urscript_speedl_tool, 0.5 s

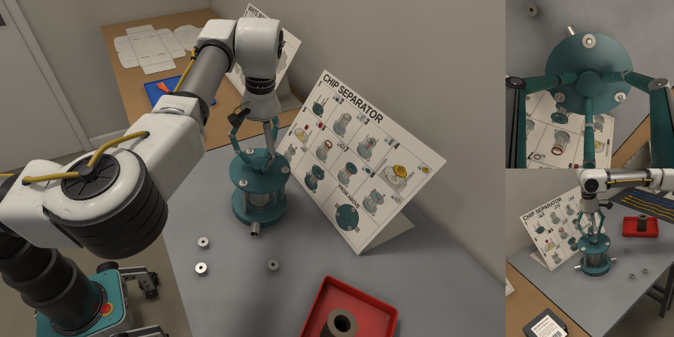R 10 527 536, 0 100 0, -37 0 93, 43, tips 0 -29 198, 24 14 198, -24 12 198. Base. Camera 705, -1 72 70, 100 1 0

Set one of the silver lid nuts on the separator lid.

speedl(in_tool([0.149, -0.089, -0.049, 0.00, -0.01, -0.66]), a=5)
rq_move(184)
set_thumb([0.000, -0.002, 0.002])
set_index([0.007, 0.002, 0.002])
set_middle([-0.007, 0.007, 0.002])
set_base([0.000, 0.000, 0.000])
